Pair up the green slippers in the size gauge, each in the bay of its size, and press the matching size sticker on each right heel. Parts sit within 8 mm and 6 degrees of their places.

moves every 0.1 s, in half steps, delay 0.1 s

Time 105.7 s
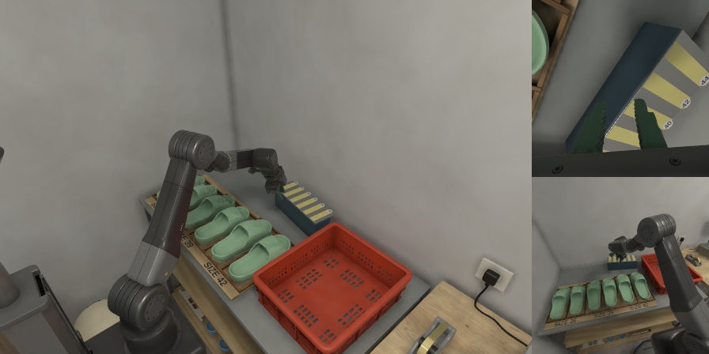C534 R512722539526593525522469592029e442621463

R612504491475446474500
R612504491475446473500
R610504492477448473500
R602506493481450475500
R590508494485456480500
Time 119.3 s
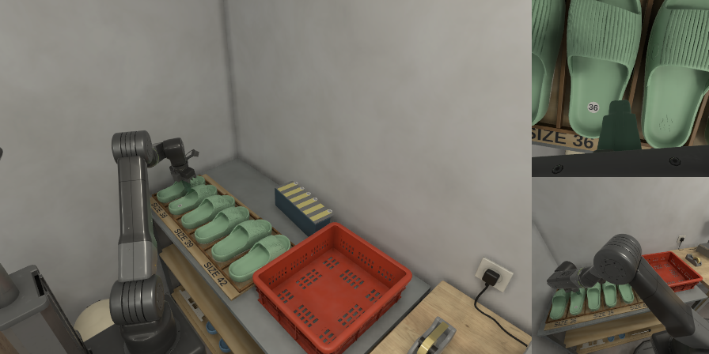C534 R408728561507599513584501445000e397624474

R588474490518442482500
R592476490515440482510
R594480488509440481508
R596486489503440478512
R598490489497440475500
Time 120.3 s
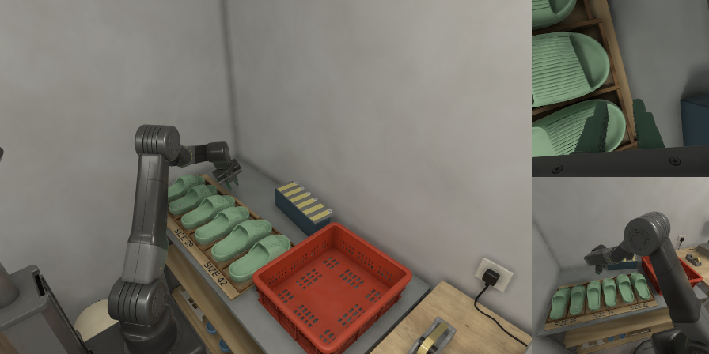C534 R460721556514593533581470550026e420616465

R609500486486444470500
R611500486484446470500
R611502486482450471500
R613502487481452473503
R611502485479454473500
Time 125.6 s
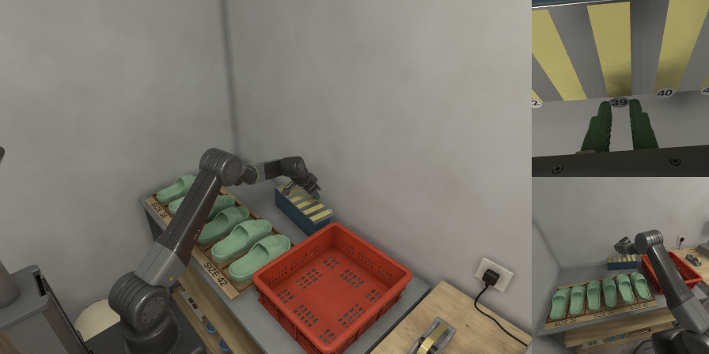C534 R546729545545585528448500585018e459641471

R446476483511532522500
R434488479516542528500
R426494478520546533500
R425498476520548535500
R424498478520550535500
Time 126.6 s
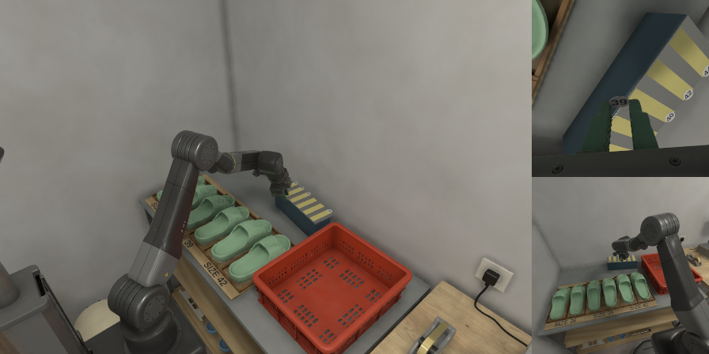C534 R511723536523593529531464588018e444620460

R423498476513556524500
R423500476513556522500
R420500477511558522500
R421502475503558521500
R421506473495558522500
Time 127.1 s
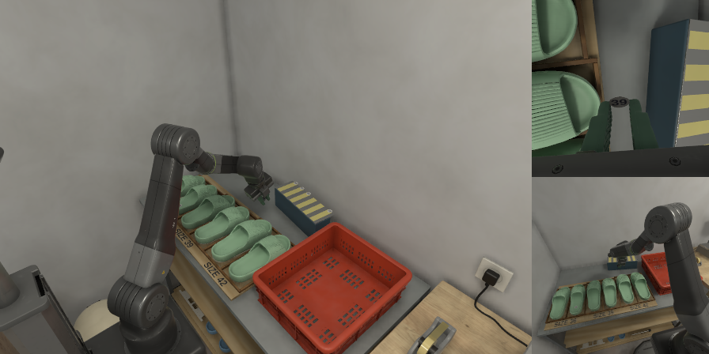C534 R490723530520593530577466554018e433611455

R425508474485558520500
R427512474477556519500
R428514476471552518500
R430512477469550518500
R430512477467550520500
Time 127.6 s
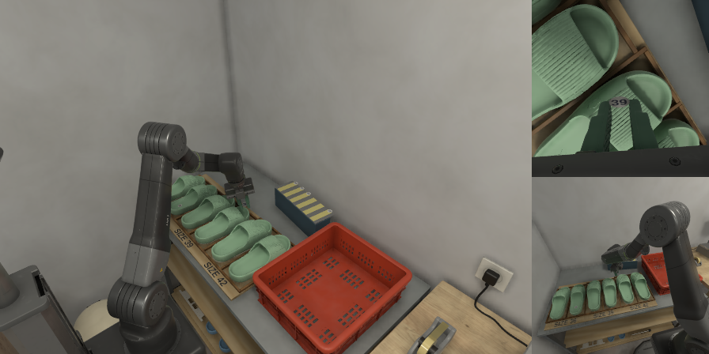C534 R469726524513599507599486509018e425611457

R428512476467550522500
R428512476467550522500
R428510476467550520500
R428510478467550520500
R426510480467550522500
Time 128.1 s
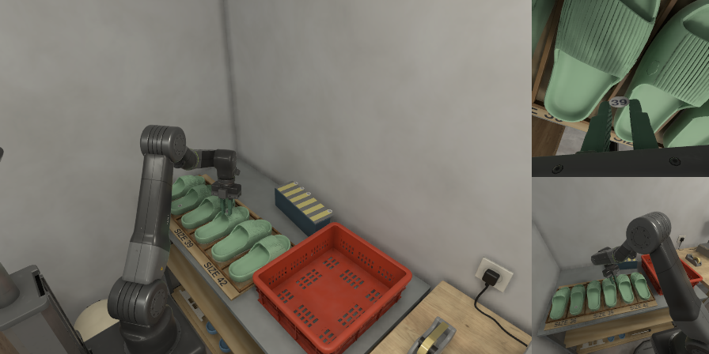C534 R450729518491597476594500465018e423617466

R428516482469548522500
R432524483471546518500
R446542485480538513500
R459554489489528509500
R475550493495520505500
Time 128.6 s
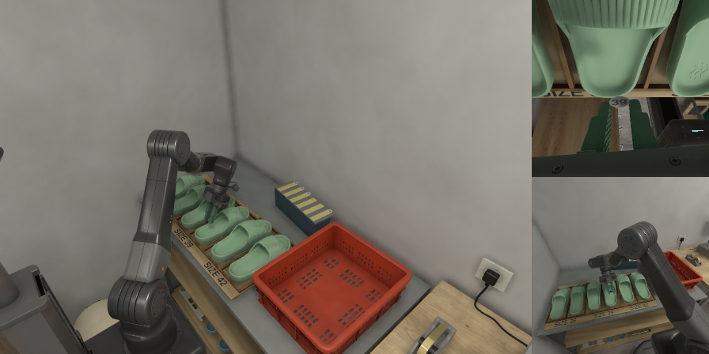C534 R432736514462584462571500430018e424625474

R485536494500512502500
R495518495
R498504498500502500500
hold
R500498498
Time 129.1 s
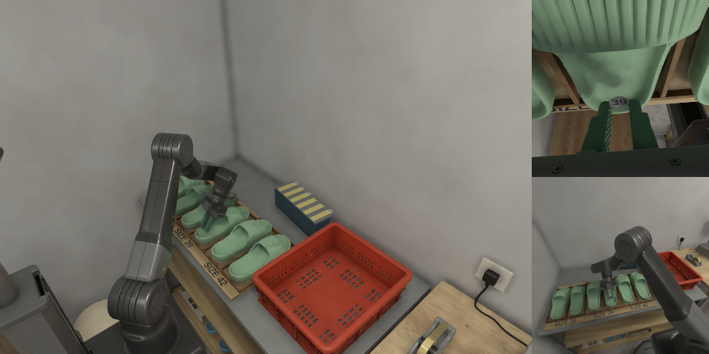C534 R428744514456582464563499423018e425629477

hold
hold
hold
R501498496
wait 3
R498514500
R498528502502502502500
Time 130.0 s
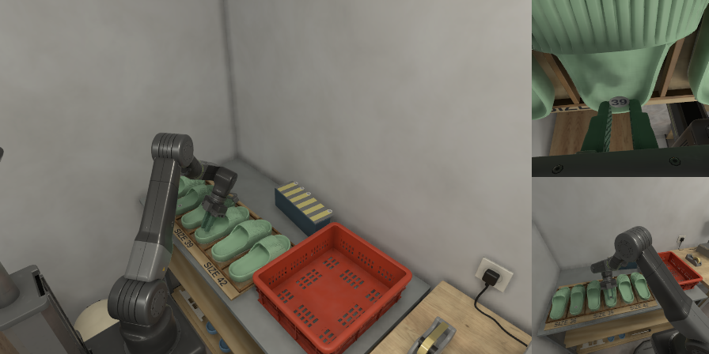C534 R428744514456582464563499422018e425629477

R498528502
R498516498500502500500
R499508496
R500502498500500500510
hold
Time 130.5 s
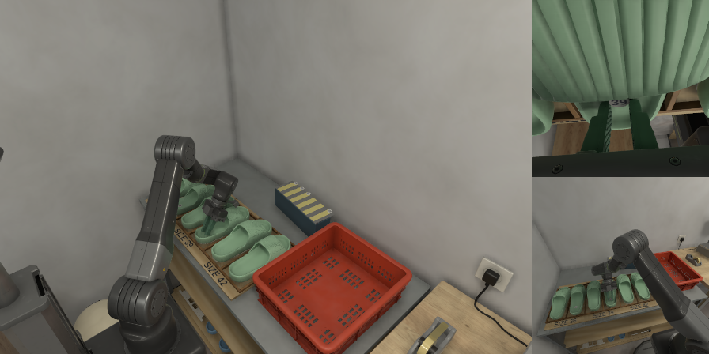C534 R428750514455582464562500422018e425632479

hold
R500500498
hold
hold
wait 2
R500492498510500489500
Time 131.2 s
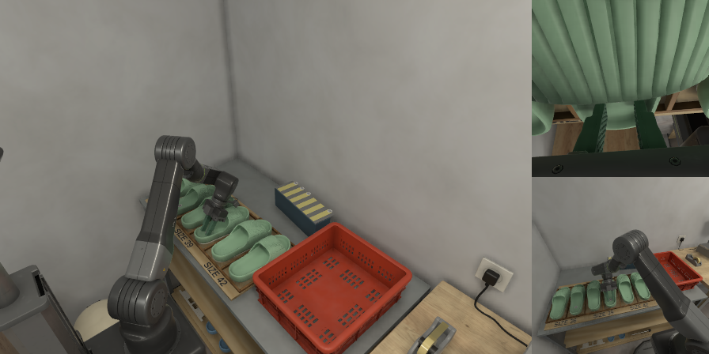C534 R428750514455582464562500422028e426633480

R500486498517500480472
R500486498519500478500
R502494500517500480500
R504500503517500480500
R504502503517500478500
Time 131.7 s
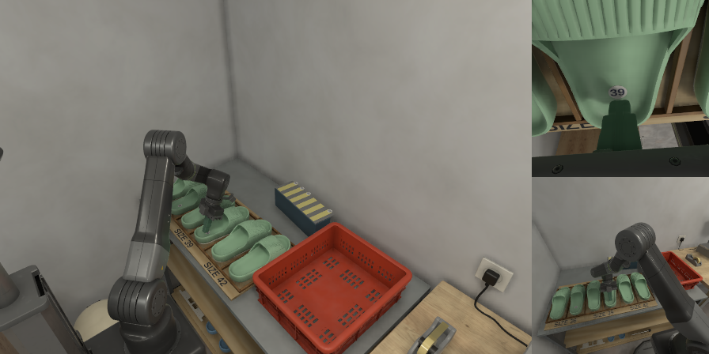C534 R428748514469592476562500422000e421625474

R502502500517500478500
R504500503517500480500
R504502503517500480500
R504502503517500480500
R504502501517500478500
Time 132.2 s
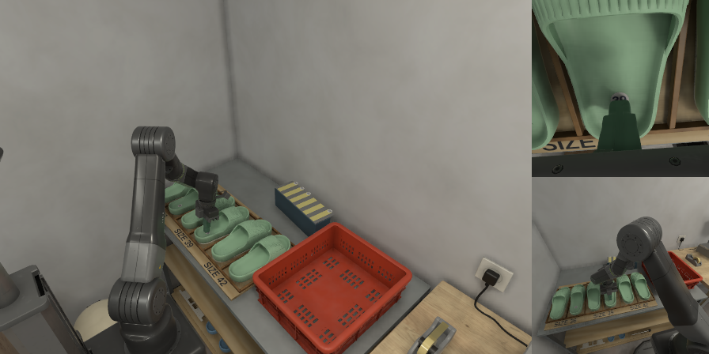C534 R429749516488599491562500422000e415619469

R504500501517500480500
R502504500512500487500
R502510500507500493500
R502516498
R500516498
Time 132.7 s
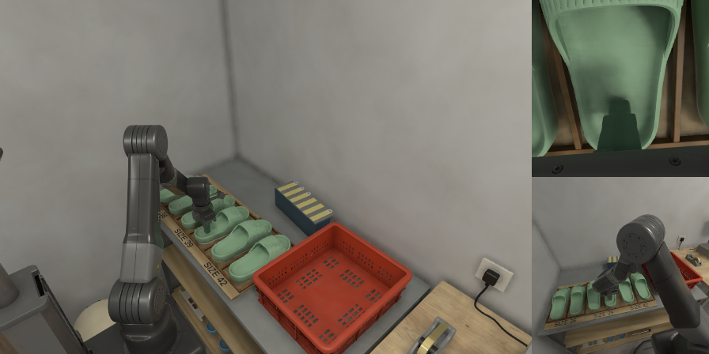C534 R430751516501600501562500422000e410616466

hold
hold
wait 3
R502488498
R506460501
R508434501
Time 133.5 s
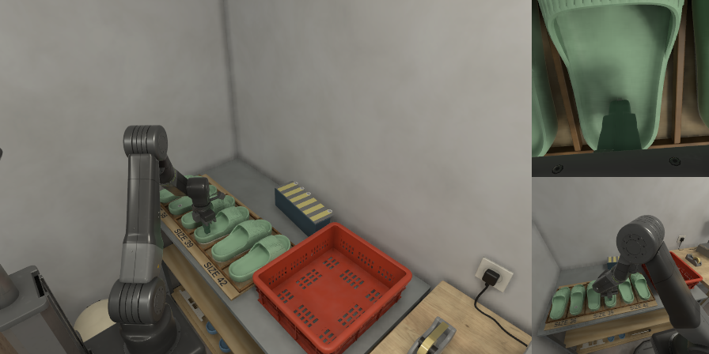C534 R430750516501600501562500422000e410616466

R510422501502498498500
R519426507505488495500
R533436512507474491500
R546452518510460485500
R553466523515448482500
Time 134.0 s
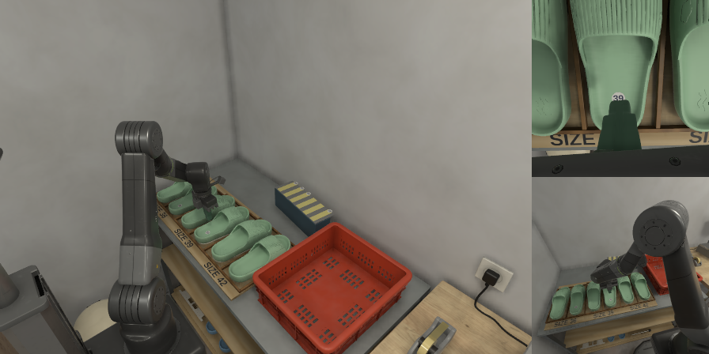C534 R435733518504600505569500428000e411608455

R555472525517444480500
R557472526517444480500
R557474526515444480500
R559476526513442480510
R559480528509442479507
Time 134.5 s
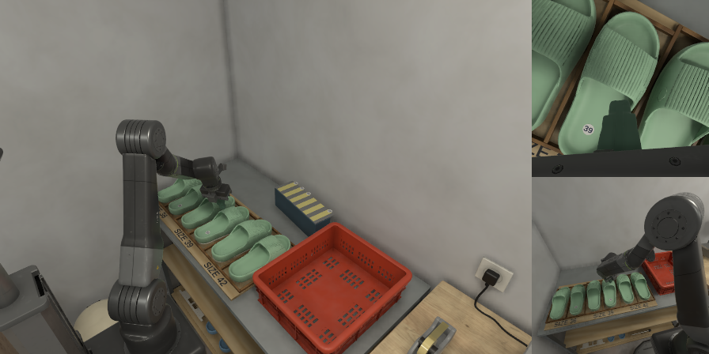C534 R450725526515596523595492471000e415605450

R561484528503442480510
R563490529497442479500
R565492529493442479515
R565496529491444477500
R566496531489444476519
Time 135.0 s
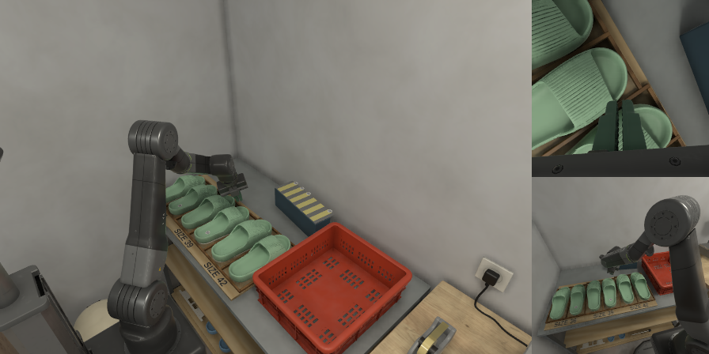C534 R467721534517593533594475524004e422608453

R567498529487444476500
R566498531487444476505
R568500531487444476500
R572500532485446476500
R574500532481448473500
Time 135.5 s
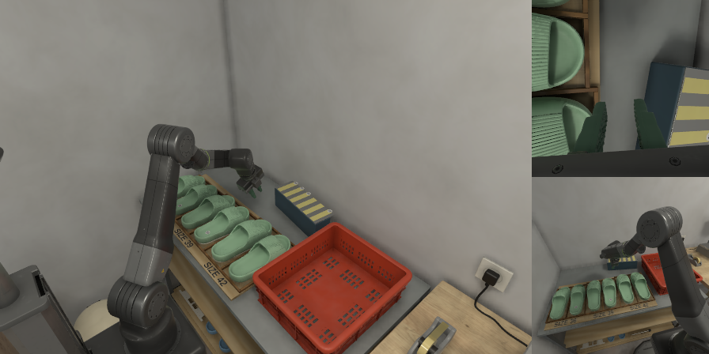C534 R485721543520593531561463570028e431615460

R578502535480450471500
R580502537480450471500
R582502537480450471500
R584502537478450469500
R584502537478452469500
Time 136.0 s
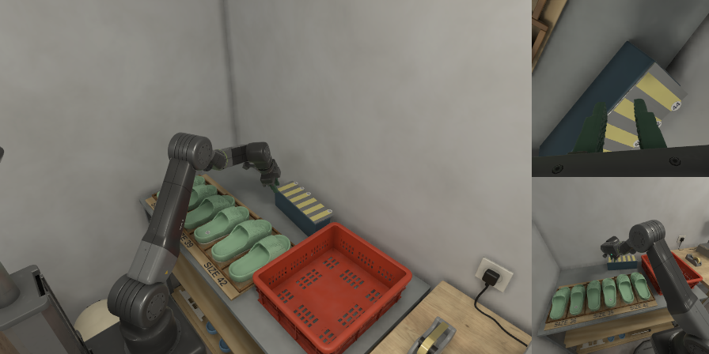C534 R507722553530592525512470595028e441628471

R584502539478452469500
R582502537478452469500
R574506534481454473500
R563508531487460478500
R546510520494470485500
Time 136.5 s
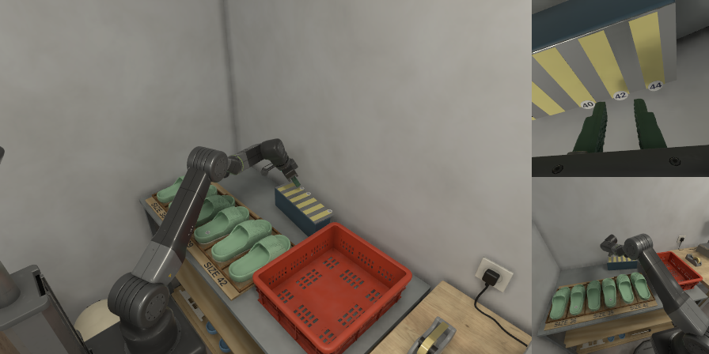C534 R529724563544587522463495593028e450646480

R527510512499480492500
R512504504503490496500
hold
hold
R502512500500500502500
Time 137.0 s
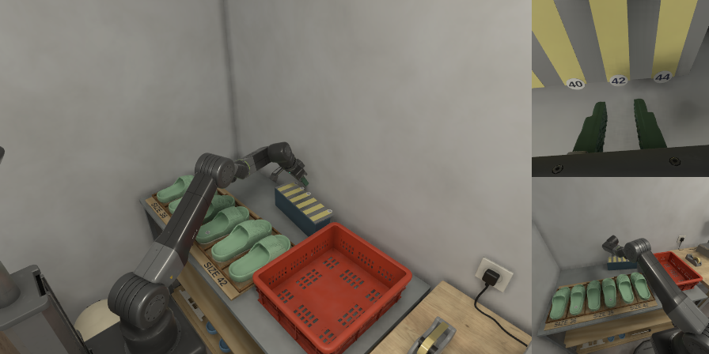C534 R536726567546584528448500586028e453651481

R506526503
R504528501
R500518498
R499512496
R499512496
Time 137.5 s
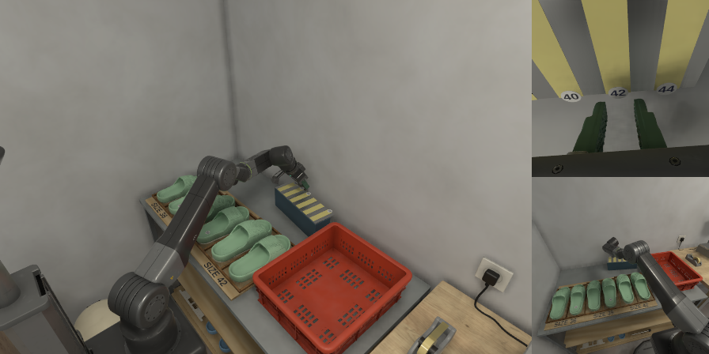C534 R537731567546585527448500586028e454655483

hold
R500500498
hold
hold
R497498496
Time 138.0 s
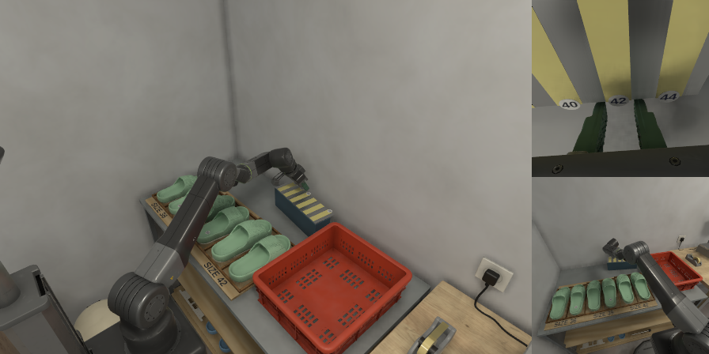C534 R537733567546585527448500586028e454656483

R495498493500498500489
R495498493
hold
hold
hold
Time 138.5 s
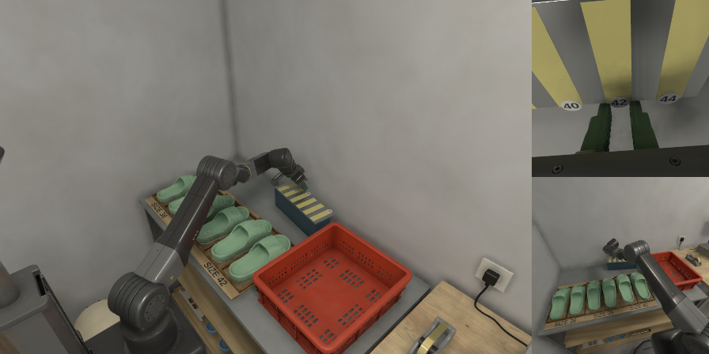C534 R536733567545585528448500585019e454655482

hold
R499498496
R497496496
R497494496
R495492495
R493488493
R491482491
R488466486500500502500
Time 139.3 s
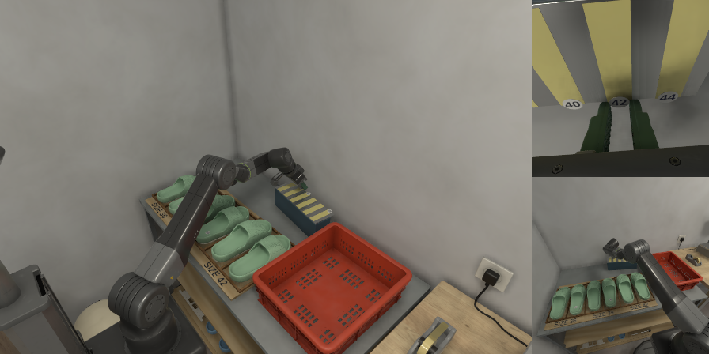C534 R535732566546585528448500585019e454653482

R486452482502504502500
R480458467507516511500
R470474450511530522500
R466486439516542530500
R462492436520546533500
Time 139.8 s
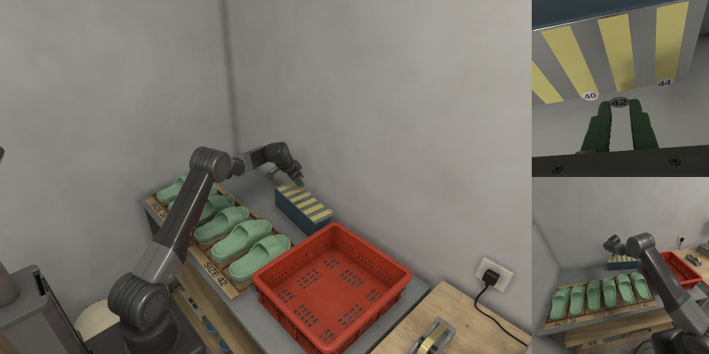C534 R530724559542587527459492591019e451642477

R460496434520548533500
R458496434518550533500
R456498434518552531500
R457498432519552527500
R457496432517554524500
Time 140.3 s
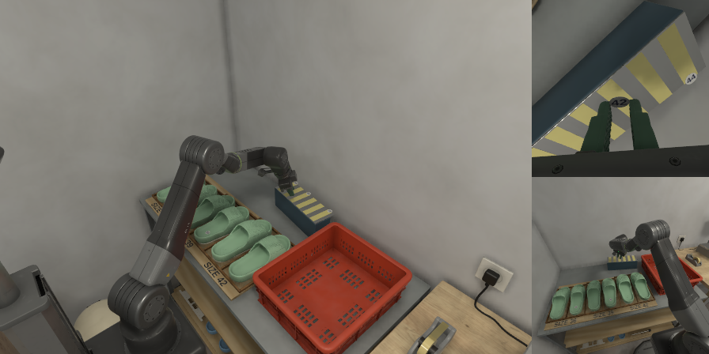C534 R519723543527592528508469595019e448626465

R457496430515556522500
R457498430515556520500
R457498430514556518500
R455498429512558518500
R455500429508558519500
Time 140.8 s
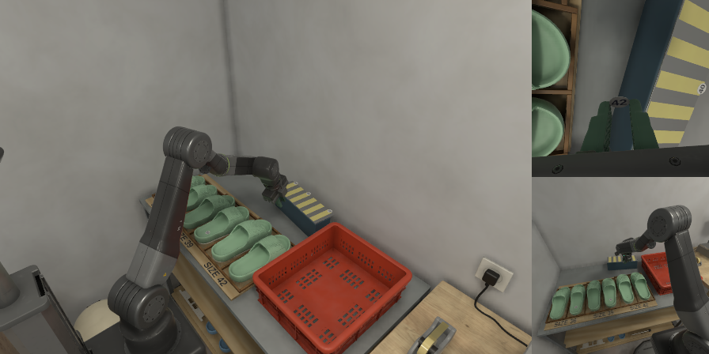C534 R507722524524592529560462571019e441614453

R457504428502558518500
R459506428496558518500
R459508430487558519500
R461510430479556519500
R463514432473552519500
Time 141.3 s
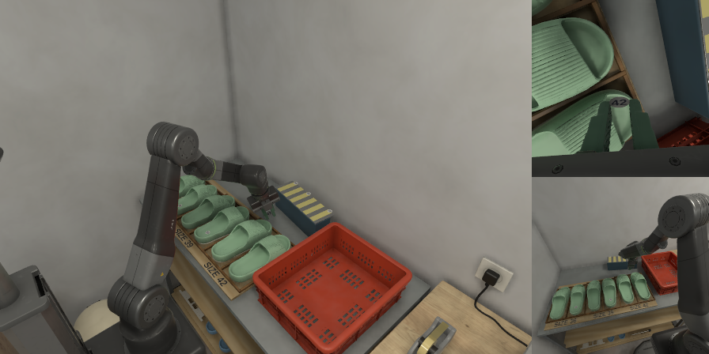C534 R496724505521596517593475528019e435607446

R462514434469550520500
R462512436467550520500
R460512438467550520500
R460512438469550522500
R460510438469550522500
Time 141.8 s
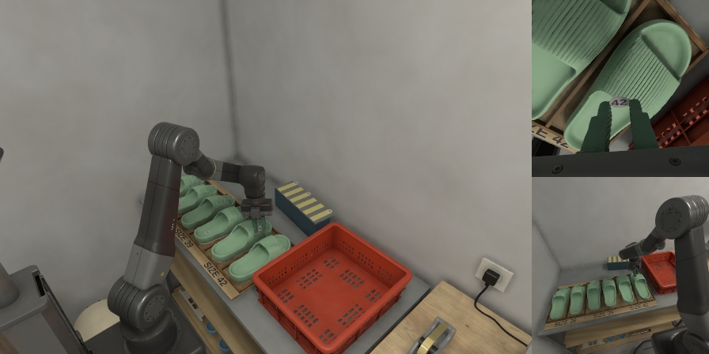C534 R485728488504599484599494485019e436608448

R460510438469550522500
R458510440469550520500
R459518442471550520500
R463526447473546519500
R470542456480538513500
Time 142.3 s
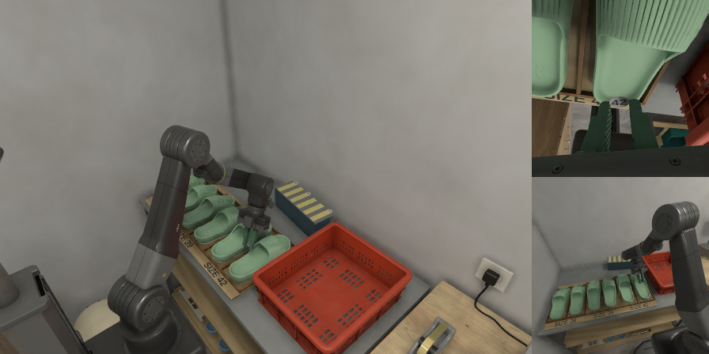C534 R474731473472589463581502442019e443613451

R476552467489528509500
R485548478495518505500
R492536487500510502500
R495518493
hold
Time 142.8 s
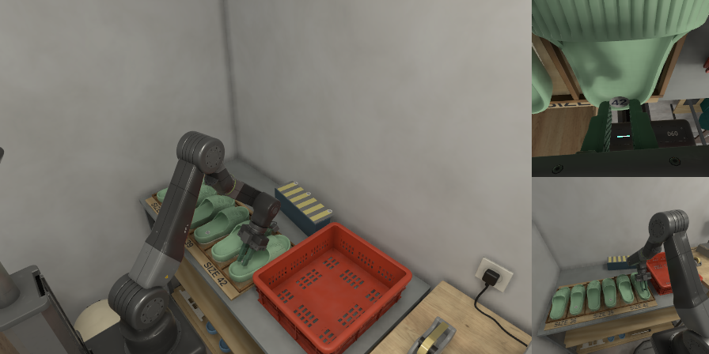C534 R469743465456582463565501424019e451619455

hold
hold
R498516500500504500500
R496530499
R498528500
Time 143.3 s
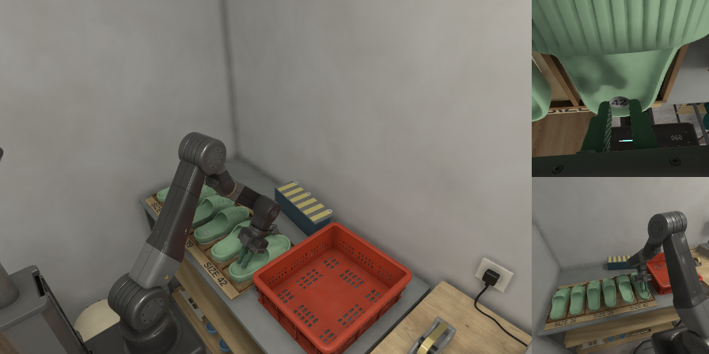C534 R468746465455582464563501423019e451620456

R498518500500502498500
R498508498
R498502498500500500510
hold
hold
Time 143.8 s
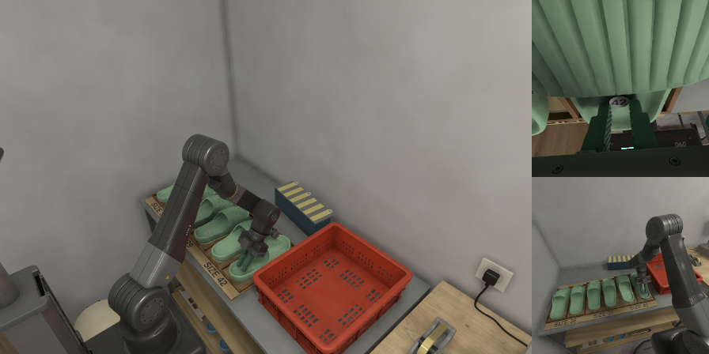C534 R468750465455582464563500422019e453623458

hold
hold
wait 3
R500492498507500491500
R500486498515500482472
R500486500517500478500
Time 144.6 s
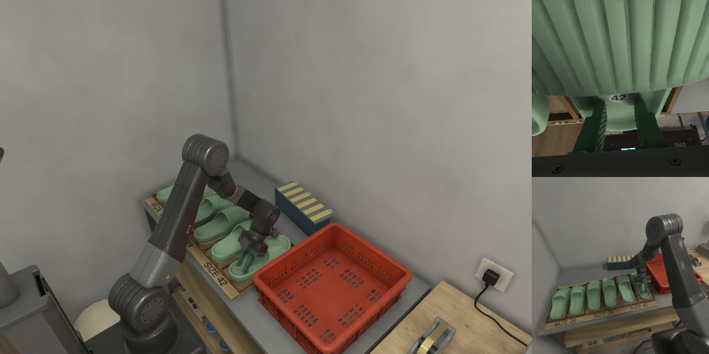C534 R468749465457584466563500422029e452622457

R502494502517500478500
R504500503517500480500
R504502503517500480500
R504502503517500480500
R504502503517500480500
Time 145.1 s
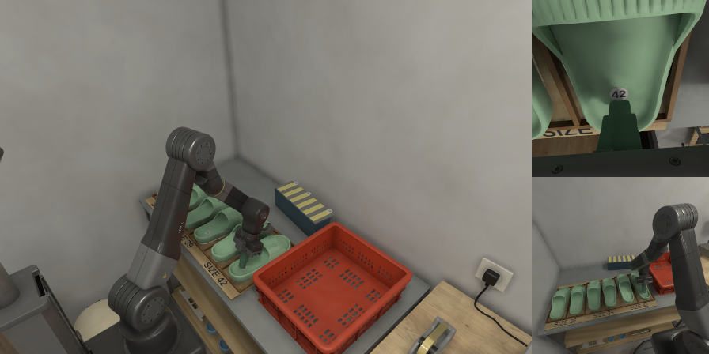C534 R469748466475595480563500422000e445613451

R504502503517500480500
R504502503519500480500
R504500503517500480500
R504500503517500480500
R502506502512500485500
